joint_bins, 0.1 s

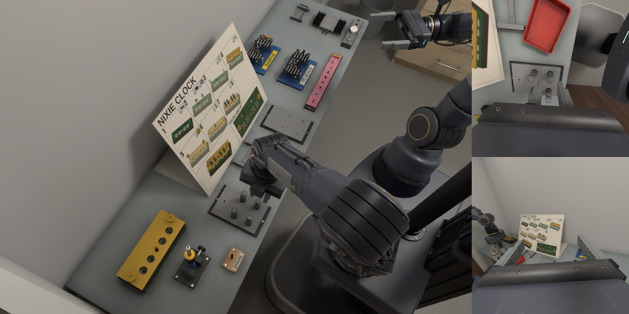R joints 41 -11 -20 125 68 89 52, 325 -315 1110, 76 65 -7, 64 -76 -5, 110. L joints 17 13 27 125 -33 52 -47, 339 203 891, 0 0 -100, -98 -17 0, 28. Torso joints 454. Camera 183 595 1759, 27 -44 -86, -80 -60 5

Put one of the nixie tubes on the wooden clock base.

128 128 128 128 128 128 128 255 128 132 126 130 123 123 132 64 128
